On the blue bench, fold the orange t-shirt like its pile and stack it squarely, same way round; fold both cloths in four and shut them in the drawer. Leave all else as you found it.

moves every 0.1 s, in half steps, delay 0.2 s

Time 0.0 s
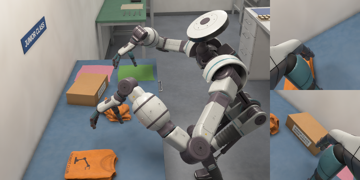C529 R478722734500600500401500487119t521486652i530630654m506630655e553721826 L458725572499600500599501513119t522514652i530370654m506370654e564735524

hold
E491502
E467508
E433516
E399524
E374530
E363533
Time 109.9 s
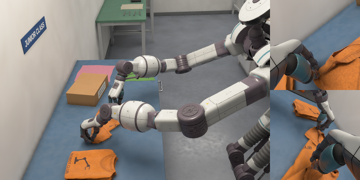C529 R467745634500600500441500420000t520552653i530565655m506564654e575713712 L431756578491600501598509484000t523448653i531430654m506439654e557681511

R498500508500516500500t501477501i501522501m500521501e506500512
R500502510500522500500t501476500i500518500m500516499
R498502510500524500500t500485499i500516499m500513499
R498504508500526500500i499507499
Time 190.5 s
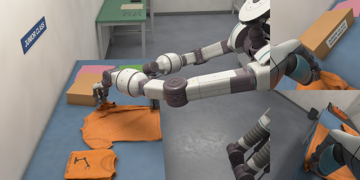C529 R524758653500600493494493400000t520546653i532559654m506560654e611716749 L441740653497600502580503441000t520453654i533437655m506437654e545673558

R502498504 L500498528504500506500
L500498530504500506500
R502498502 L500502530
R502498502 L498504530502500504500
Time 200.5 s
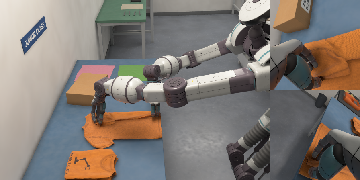C529 R525755637501599515494516401031t521532653i530584654m506584655e595715736 L438754620492592461548469418031t522468653i530417654m506416655e545675559

hold
hold
hold
hold
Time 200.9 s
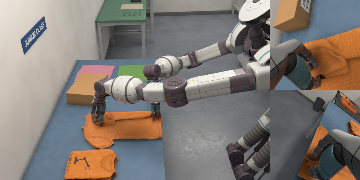C529 R525755636500599511494511401031t521533653i530583654m506584655e597716737 L438754619492592461548469418031t522468653i530417654m506417654e545674558

R500502500496500500500 L502496500502498500500
R500504500492500500500 L502492500504498500500
R502506500490500500500 L502486498508500500500
R502508500488500500500 L502482496510500500500
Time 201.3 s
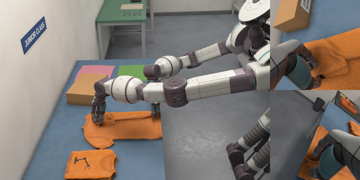C529 R525755636500600510494510401031t521533653i530583654m506584655e597716737 L438754619493592461549470418031t522468653i530417654m506417654e545674557

R502508498486500500500 L500482492512498500500
R502508494486500500500 L500482494512498500500
R502504490488500500500 L502480494512500500500
R502504486490500500500 L502478494512502502500
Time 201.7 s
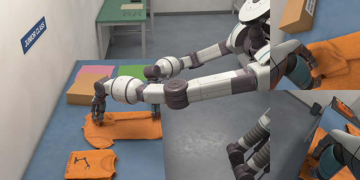C529 R526757635500600501494501400031t521533653i530583654m506584655e601718739 L439751618493594468550475417031t522468653i530417654m506417654e545673552

R500502480492500502500 L502478492512504500500
R500502474 L502480488510504500500
R500500470498500500500 L502482490510504500500
R500500470 L502486490508504500500
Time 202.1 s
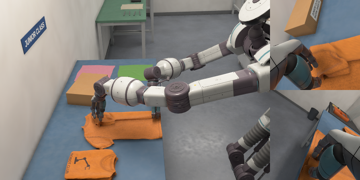C529 R526757632500600494494493400031t521533653i530583654m506584655e603721738 L439746617492597476549483414031t522468653i530417654m506417654e546673545

R500500472498500500500 L502488490508504500500
R500500472 L502488492506502500500
R500500474 L502490492506502498500
R498500478498500500500 L500490494506502498500
